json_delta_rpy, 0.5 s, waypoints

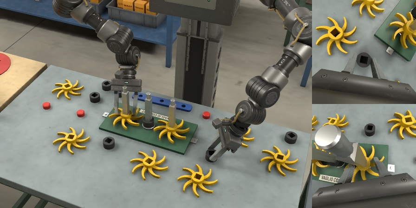R 552 -112 902, 59 17 -79, 28 -96 0, 57. L 630 248 886, 19 -46 -87, -92 -39 0, 40. Base. Camera 1608 386 1932, -72 -25 -65, -34 94 1

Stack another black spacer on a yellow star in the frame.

{"right": {"position": {"x": -129.9, "y": -129.9, "z": 28.2}, "rotation": {"roll": -1.4, "pitch": 6.1, "yaw": 33.6}}, "left": {"position": {"x": -42.9, "y": -110.2, "z": 157.5}, "rotation": {"roll": -0.1, "pitch": -0.1, "yaw": -15.5}, "grip": 0.01}, "base": {"forward": -0.2, "left": 0.0, "turn_left": 0.0}}
